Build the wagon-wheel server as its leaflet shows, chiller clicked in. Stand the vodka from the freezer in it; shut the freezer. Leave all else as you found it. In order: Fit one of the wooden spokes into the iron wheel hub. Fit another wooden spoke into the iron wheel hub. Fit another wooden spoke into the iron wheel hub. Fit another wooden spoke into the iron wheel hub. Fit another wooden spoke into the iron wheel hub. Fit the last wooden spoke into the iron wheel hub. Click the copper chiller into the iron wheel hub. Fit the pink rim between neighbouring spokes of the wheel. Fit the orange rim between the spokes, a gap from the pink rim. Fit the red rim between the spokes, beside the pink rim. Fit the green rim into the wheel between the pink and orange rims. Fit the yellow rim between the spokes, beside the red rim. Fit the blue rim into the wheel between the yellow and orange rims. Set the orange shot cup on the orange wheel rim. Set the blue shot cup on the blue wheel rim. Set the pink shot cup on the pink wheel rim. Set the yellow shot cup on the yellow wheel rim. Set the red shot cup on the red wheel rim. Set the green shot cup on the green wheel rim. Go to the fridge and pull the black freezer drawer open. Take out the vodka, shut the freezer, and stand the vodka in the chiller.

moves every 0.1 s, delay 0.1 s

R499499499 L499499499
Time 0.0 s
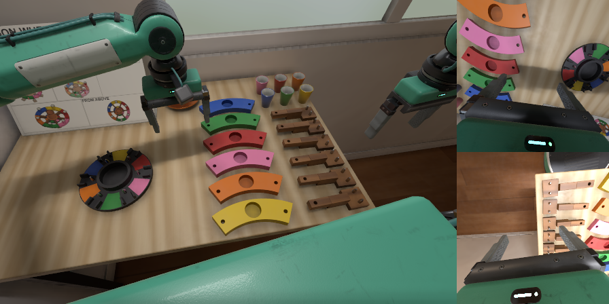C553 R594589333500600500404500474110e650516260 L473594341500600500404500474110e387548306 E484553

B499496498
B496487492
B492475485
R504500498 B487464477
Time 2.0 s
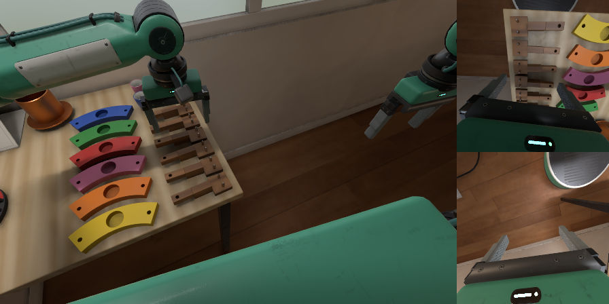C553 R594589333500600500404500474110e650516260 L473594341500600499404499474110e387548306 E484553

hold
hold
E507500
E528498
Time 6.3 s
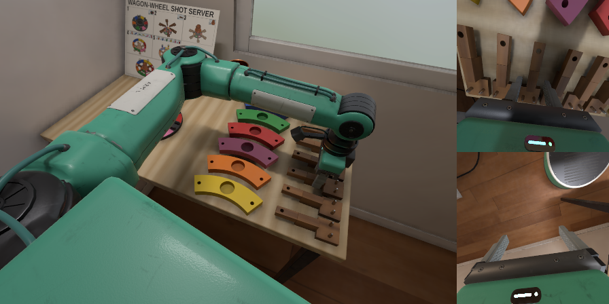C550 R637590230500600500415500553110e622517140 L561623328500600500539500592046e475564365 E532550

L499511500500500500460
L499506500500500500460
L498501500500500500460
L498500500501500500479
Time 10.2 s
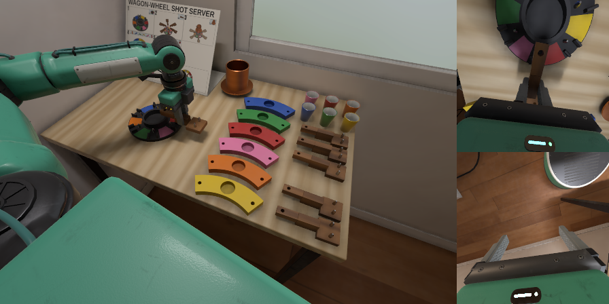C550 R638589230500600500415500553110e623517140 L465616380500600500541500591019e380558341 E532550

L502518499
L501517499
L500513499
L499510499
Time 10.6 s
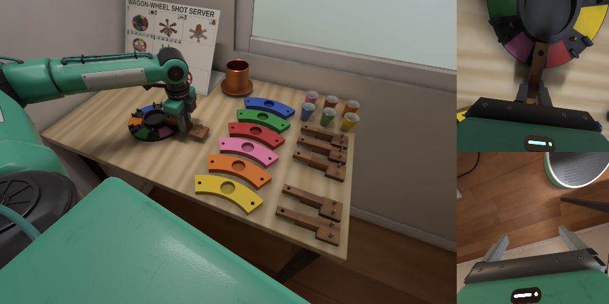C550 R638589230500600500415500553110e623517140 L466624379500600500540500592019e381559342 E532550

L499509499
L500509499
hold
hold
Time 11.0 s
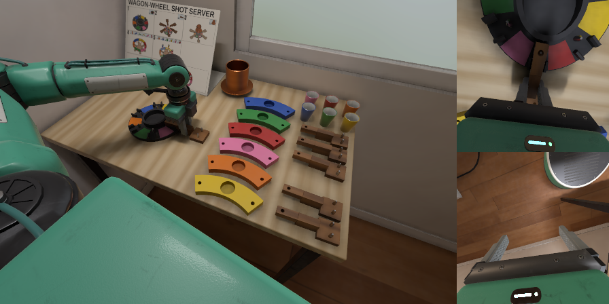C550 R638589230500600500415500553110e623517140 L466628380500600500540500592019e381560342 E532550

hold
L499502499500500500527
hold
hold
hold
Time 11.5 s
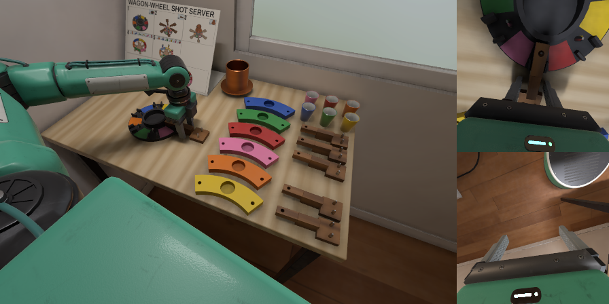C550 R638589230500600500415500553110e623517140 L466628380500600500540501592046e381560342 E532550

L500493499e500494501
L500484499e500494500
L507475497e504495504
L519472492
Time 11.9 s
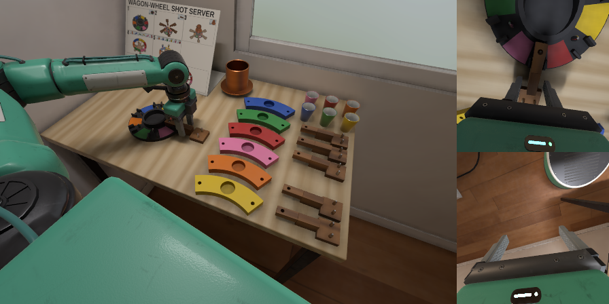C550 R638589230500600500415500553110e623517140 L466624379500600500540500592046e381559342 E532550

L534477488
L546489483500501500500
L552497481
L554500480
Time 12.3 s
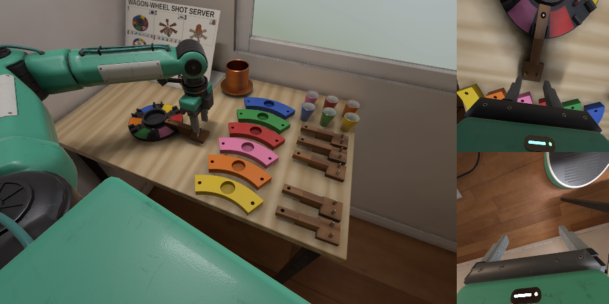C550 R638589230500600500415500553110e623517140 L482617374500600500541500591046e389558349 E532550

L554500480e546502527
L554500480e549501525
L553500480500501500500e551502522
L553500480e553503519
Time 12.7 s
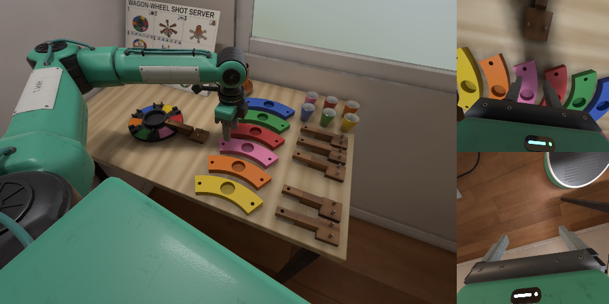C550 R638590230500600500415500553110e622517140 L506618365499600500541500591046e410560361 E532550

L554499481e555502516
L553500481e556503512
L553500480500501499500e555500509
L553500480e558500505
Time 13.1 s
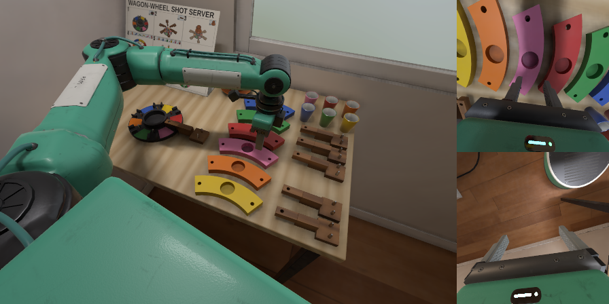C550 R638590230500600500415500553110e622517140 L529618356499600500542500591046e434561368 E532550

R499499499 L552499481
L554498481
L551501481
L545500483500501499500
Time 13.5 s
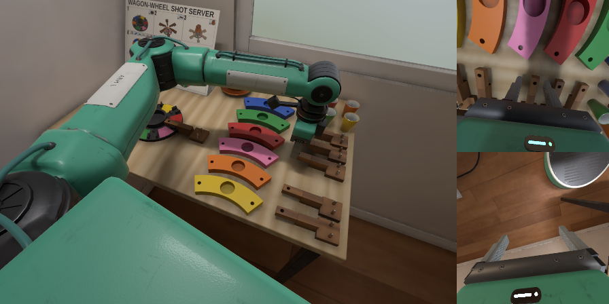C550 R638590230500600500415500553110e622517139 L553617348499600500542500591046e459561368 E532550

L536500486
L525499491e526497494
L514499495e516497496
hold
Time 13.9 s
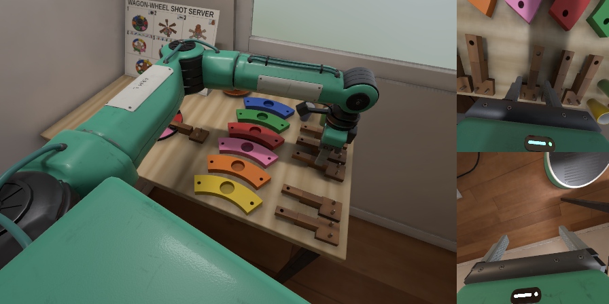C550 R637590230500600500415500553110e622517140 L567618342500600500543500590046e475561365 E532550

hold
hold
L499499499
hold
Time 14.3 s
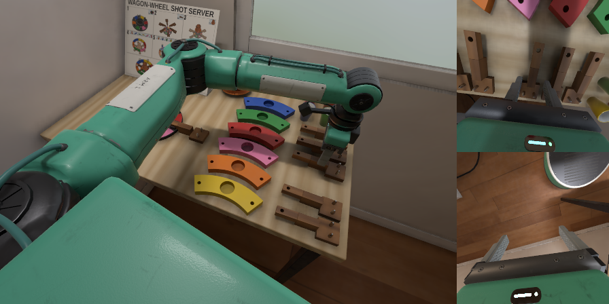C550 R637589230500600500415500553110e622517140 L568618342500600500543500590046e477561365 E532550

hold
L498499500
hold
hold
hold
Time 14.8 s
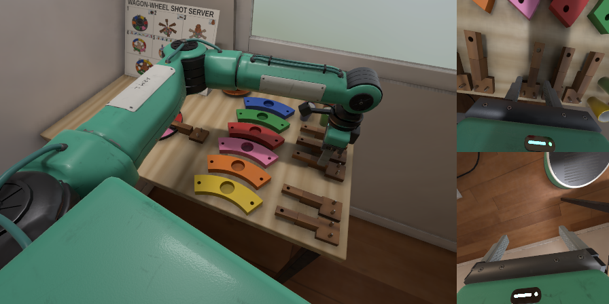C550 R637589230500600500415500553110e622517140 L568618342500600500543500590046e477561365 E532550

L498506500
L498513501500501500500
L499517501
L499517500
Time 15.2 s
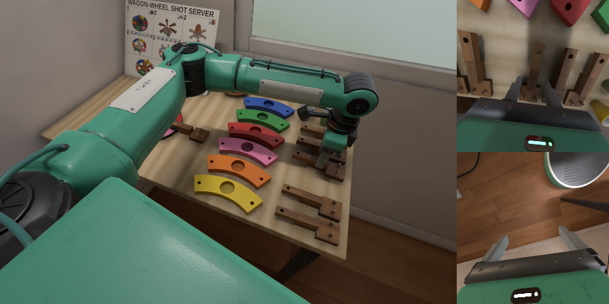C550 R637589230500600500415500553110e622517140 L567621342500600500544500590046e476562365 E532550

L499515500
L499512500500500500460
L499506500500500500460
L499501499500500500465
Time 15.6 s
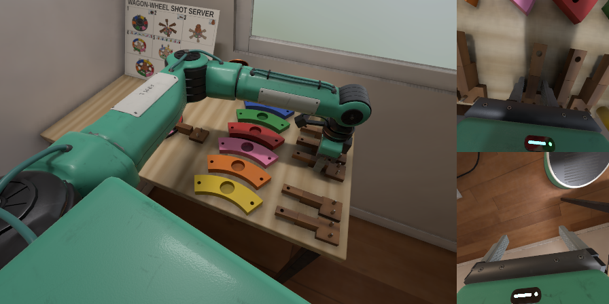C550 R637589230500600500415500553110e622517140 L567628342500600500544500590025e477566364 E532550

hold
L499497500
L498488501
L495478502500499500500
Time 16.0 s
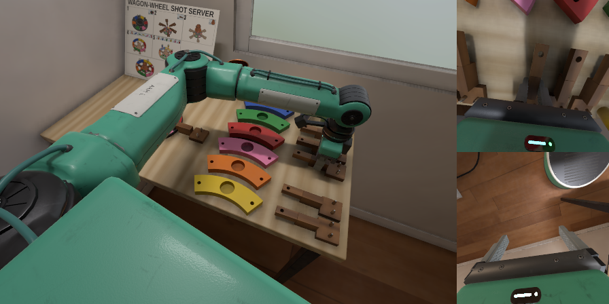C550 R637589230500600500415500553110e622517140 L567627342499600500544500590019e477566364 E532550

L482474510500495500500
L468477518500491500500e469487508
L458484526500488500500e456489509
L452491530500486500500e452494507
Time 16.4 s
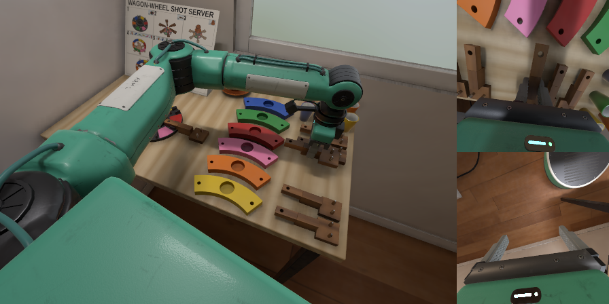C550 R637590230500600500415500553110e622517140 L558618348500600500536500593019e469562367 E532550

L449497530500486500500e448501504
L450498530500486500500e450500501
L449500531500485500500e449500498
L449500531500485500500e450499496
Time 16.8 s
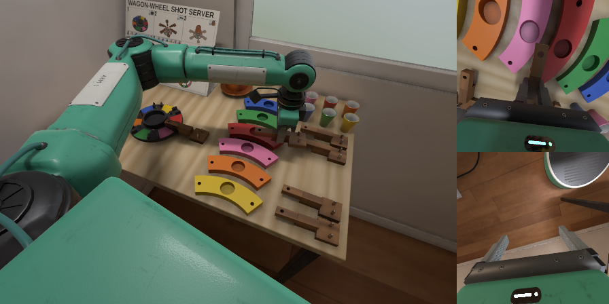C550 R638590230500600500415500553110e622517139 L537617362500600500514500599019e447561369 E532550

Re501503501 L450499531500486500500e453498493
L450498531500486500500e456498491
L450497531500486500500
L449500530500485501500
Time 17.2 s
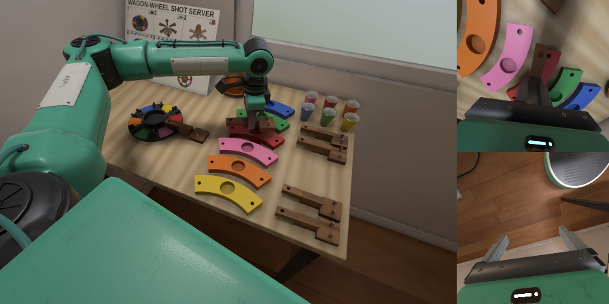C550 R638589230500600500415500553110e622517139 L516616376500600500492500600019e425559366 E532550

L450499531500485501500
L449499531500486500500
L450499530500486500500e467497485
L451498530500486500500e470494485
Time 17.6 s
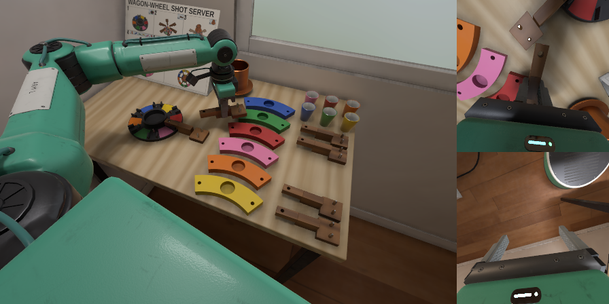C550 R638589230500600500415500553110e622517139 L494616390500600499471501596019e408560360 E532550

L451498531501486500500
L451499531501486500500
L454499528500486500500
L460499524500488500500
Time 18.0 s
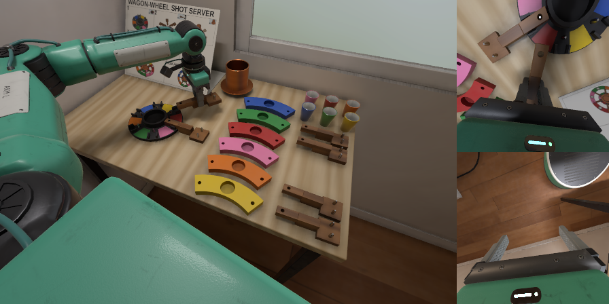C550 R638589230500600500415500553110e622517140 L474616404500600500451500587019e396558354 E532550

L470498518500491501500
L480498511500494501500
L490499505
hold
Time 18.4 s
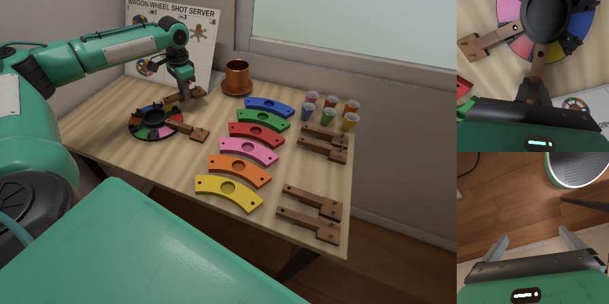C550 R638589230500600500415500553110e622517139 L462616411500600499441500581019e391558350 E532550

hold
hold
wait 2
L501498499
hold
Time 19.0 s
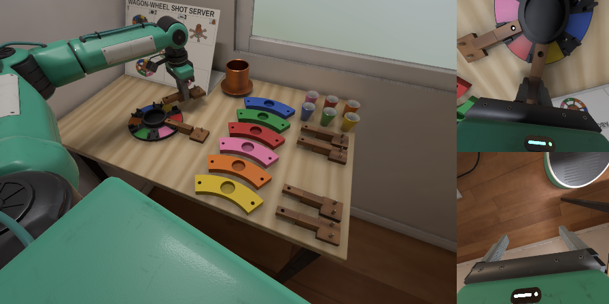C550 R638589230500600500415500553110e622517140 L462616411500600499441500581019e391558350 E532550

hold
hold
L499508499
L499516498501499500500
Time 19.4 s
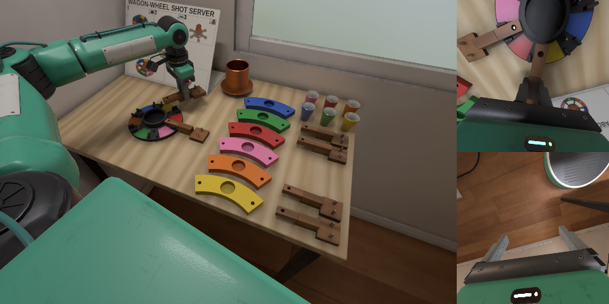C550 R638589230500600500415500553110e622517140 L462616411500600499441500581019e391558350 E532550

L499519498
L500517499
L500513499500500499500
L500510499e501498501
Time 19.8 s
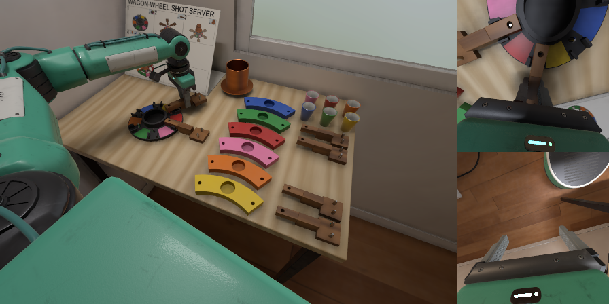C550 R638589230500600500415500553110e622517139 L462624411500600500440500580019e391560350 E532550

L499508499e501498501
L500507499
L500504499
L500501500
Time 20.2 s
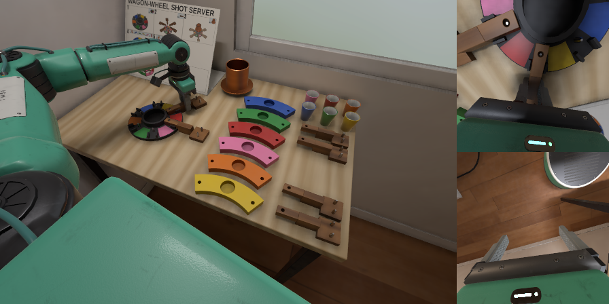C550 R638589230500600500415500553110e622517140 L462627411500600500440500580019e391560350 E532550

hold
hold
L500501500500500500527
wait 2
L499499499
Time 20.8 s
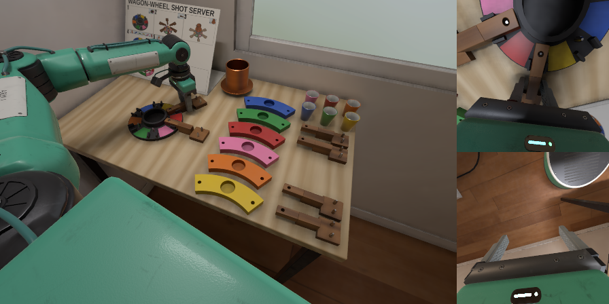C550 R638589230500600500415500553110e622517140 L462628411500600500440500580045e391560351 E532550

L499492498
L499481499
L503469498500501500500
L507459497500503500500
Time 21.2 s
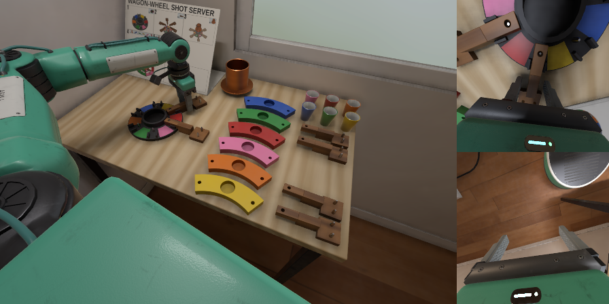C550 R638589230500600500415500553110e622517139 L462624411500600500440500580046e391559350 E532550

L521464492500509500500
L541482486500517500500
L555497482500523500500
L559502481500525500500e535501520
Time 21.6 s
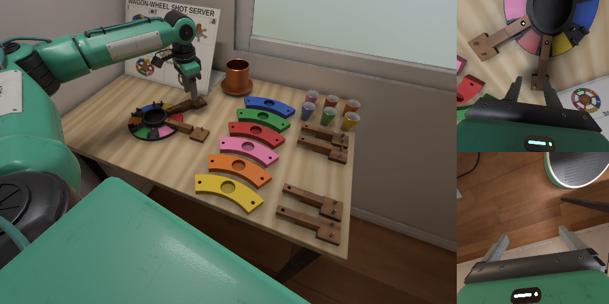C550 R638589230500600500415500553110e622517140 L472611408500600500452500588046e396557354 E532550

L559502481500525500500e538498520
L558502481501524500500
L557503481501525499500
L558502481500525499500
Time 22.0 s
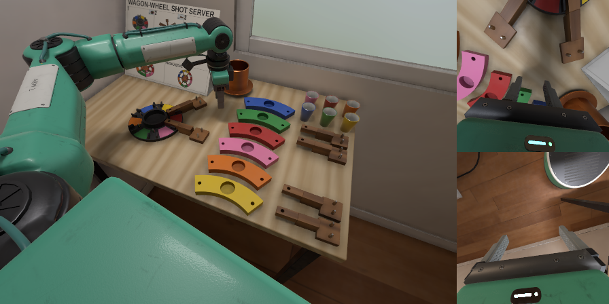C550 R638589230500600500415500553110e622517140 L497613399500600500488500599046e411558362 E532550

L558502481500524499500e548500514
L558502481500522500500
L558502481500519500500
L557502481500515499500
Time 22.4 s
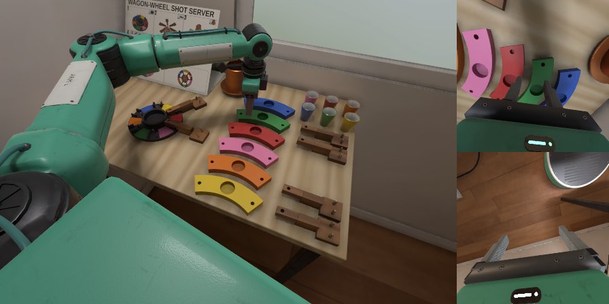C550 R638589230500600500415500553110e622517139 L523615391500600500524500597046e432559367 E532550

L557502481500510499500
L557502481501505499500e556500500
L558502481501502499500e556500496
Re502502501 L557502482e557501493
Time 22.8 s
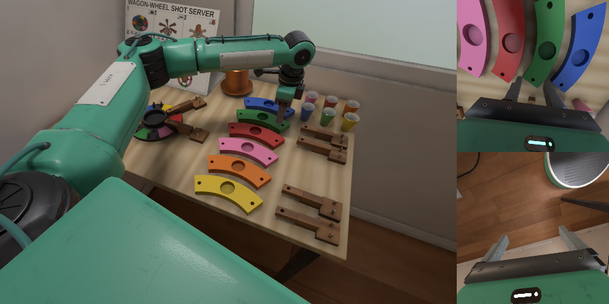C550 R638589230500600500415500553110e622517139 L548616382500600500539500592046e455560369 E532550

L554503482500500500500e556503489
Re501505501 L550502483e552503487
L541500486e543500487
L528501490
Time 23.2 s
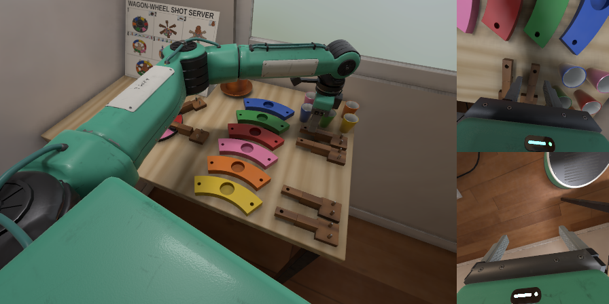C550 R637590230500600500415500553110e622517139 L572618374500600500540500592046e479561364 E532550

L516498495
hold
hold
hold
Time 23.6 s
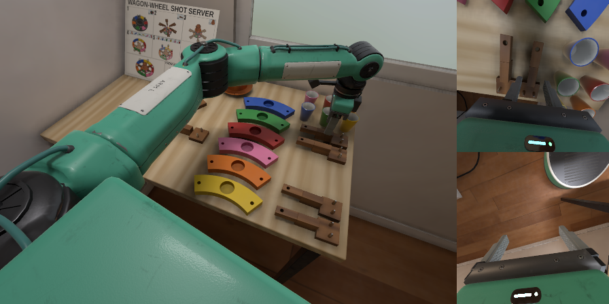C550 R637589230500600500415500553110e621516140 L581618372500600500540500592046e487560361 E532550

hold
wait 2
L498500500
L497500500
L498499500
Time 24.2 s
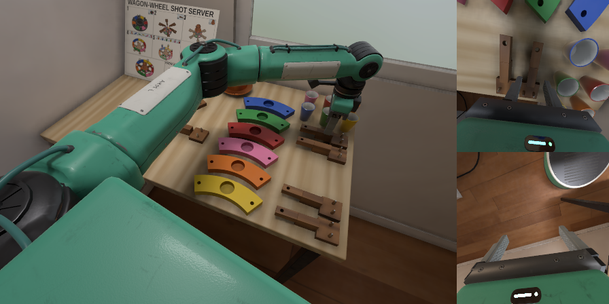C550 R637589230500600500415500553110e621517139 L581618372501600500540500592046e487561361 E532550

hold
hold
L499505499
L499512499500499500500
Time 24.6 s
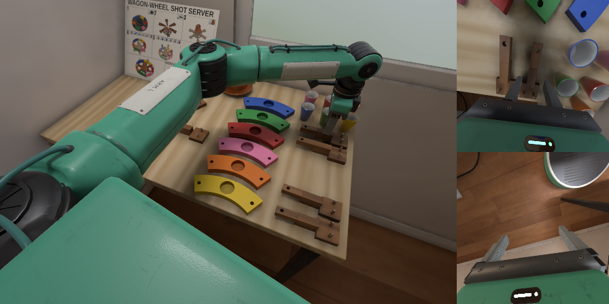C550 R637589230500600500415500553110e621517140 L581618372501600500540500592046e487561361 E532550

L499517499
L499517500
L499514500500500500500
L499511500500500500460
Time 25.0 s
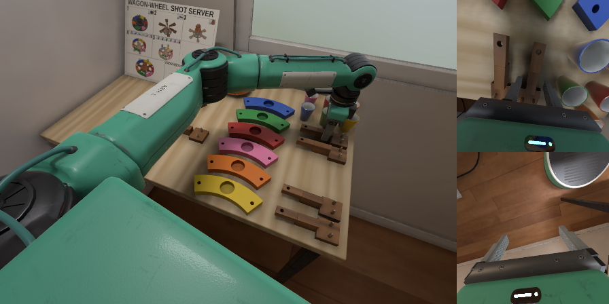C550 R637589230500600500415500553110e621517139 L581625372500600500539500592046e487564361 E532550

L499505499500500500460
L498501499500500500466
hold
L498497500
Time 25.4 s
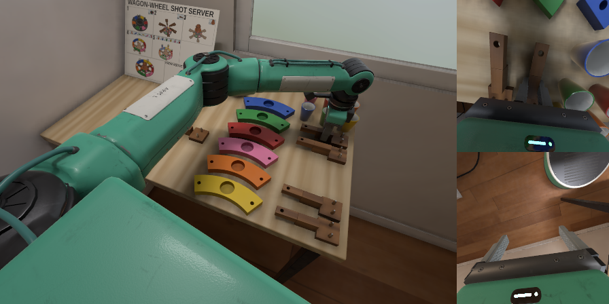C550 R637589230500600500415500553110e621517139 L581628371500600500539500592019e487566361 E532550

L497487501500499500500
L494475502500498500500e496487502
Re502502501 L482464505500493500500e485480506
L470459509500488500500e474478511
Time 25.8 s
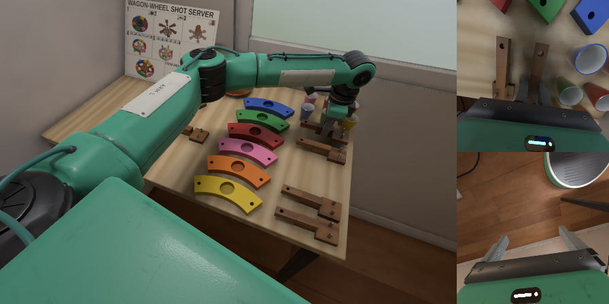C550 R637590230500600500415500553110e621517139 L579622372500600500537500593019e486564361 E532550

L459460513500485500500
L453464515499482500500
L446479517499479500500
L442493519500477500500e448499508
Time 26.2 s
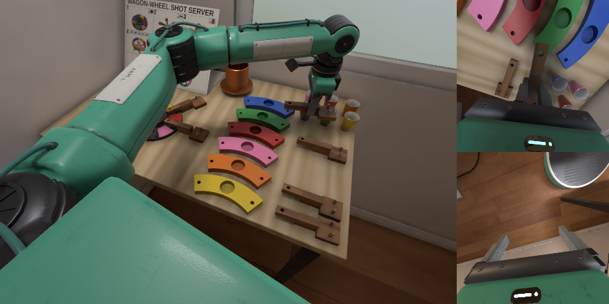C550 R637589230500600500415500553110e621516139 L561604378500600500513500599019e471555367 E532550

L440501520500476500500e446501505
L440504519499477500500e447503502
L440505519499477500500e447504498
L441504519500476500500e450501496
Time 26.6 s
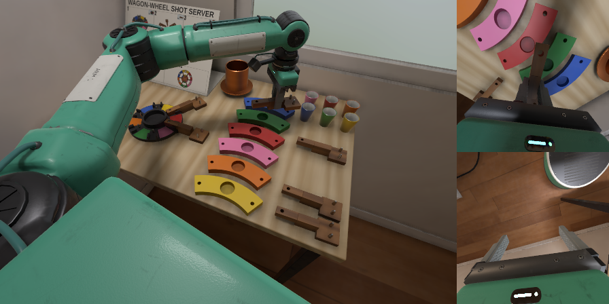C550 R638590230500600500415500553110e622517139 L536606387501600500477500597019e447556369 E532550

L440504520500476501500
L440505520500477501500
L441505519500477500500
L441505519500476500500
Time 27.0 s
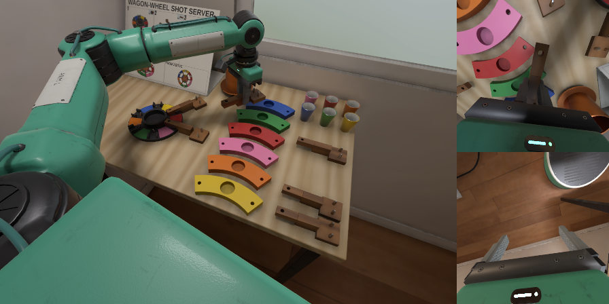C550 R638590230500600500415500553110e622517139 L511609396500600500445500583019e425557366 E532550

L441504519500477500500e458501484
L441504520500477500500e461499483
L441504520500476500500e465500483
L441505519500476500500e467500482
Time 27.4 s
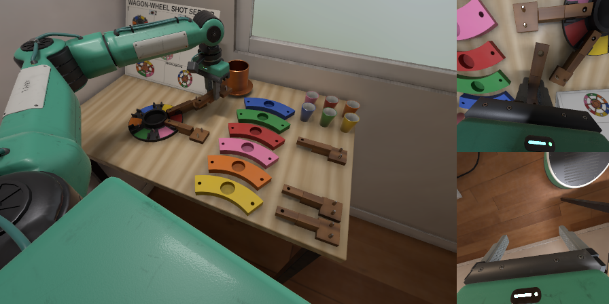C550 R638590230500600500415500553110e622517139 L482611407500600500416500555019e402557357 E532550

L441505519500477500500
L441504519500477500500
L441504519500476500500
L442504519500477501500
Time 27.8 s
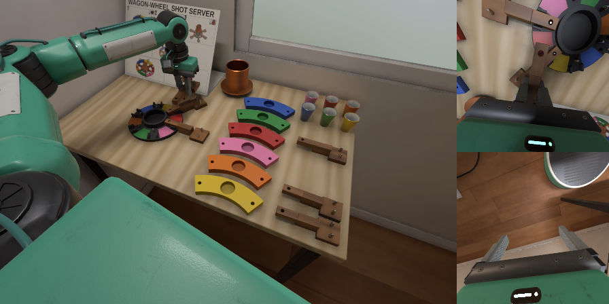C550 R638589230500600500415500553110e622517139 L460613414501600500403501526019e392558351 E532550

L446504518500479501500
L452504515501481500500
L463503511501485500500
L476500507500490500500
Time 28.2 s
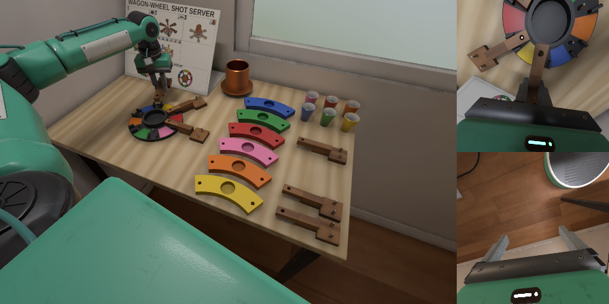C550 R638589230500600500415500553110e622517139 L438616422500600500400500496019e385558345 E532550

L489499503
L497499500
hold
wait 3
L501498499
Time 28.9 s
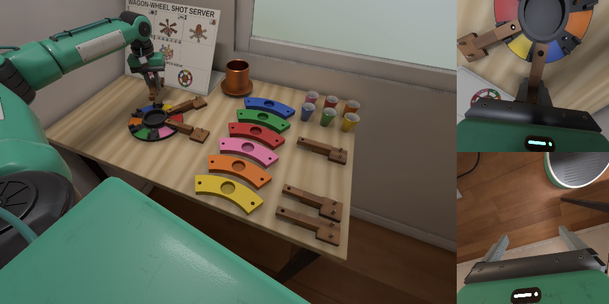C550 R638589230500600500415500553110e623517140 L433616424500600500401500490019e383559344 E532550

L502498499
hold
hold
hold
L500507498500499500500e501498502
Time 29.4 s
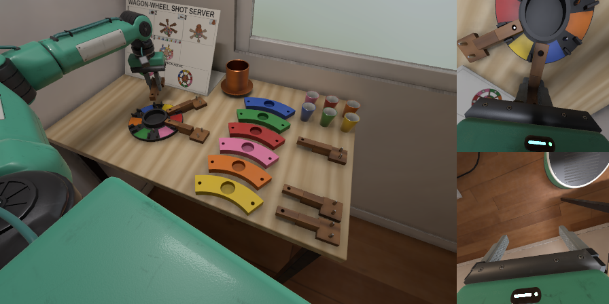C550 R638589230500600500415500553110e622517140 L434616424500600500401500490019e383559344 E532550

L500516498
L500518499501499500500
L500517499
L499514499
